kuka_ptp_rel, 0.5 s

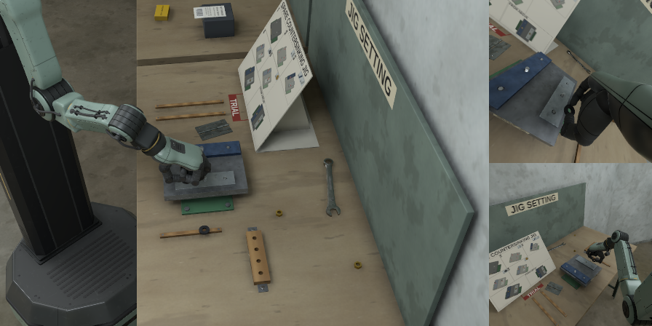R joints -2 3 110 27 -87 -44, 529 124 89, 0 -1 -100, 62 78 0, 10, tips 22 35 129, 24 76 130, 8 53 78, -14 50 69. Torso joints 746. Base. Camera 1405 -547 1223, -50 51 -70, 71 70 0

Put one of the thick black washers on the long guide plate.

PTP_REL {A1 -16.74, A2 -5.35, A3 8.29, A4 -8.21, A5 3.25, A6 15.12}
GRIP(0.0)
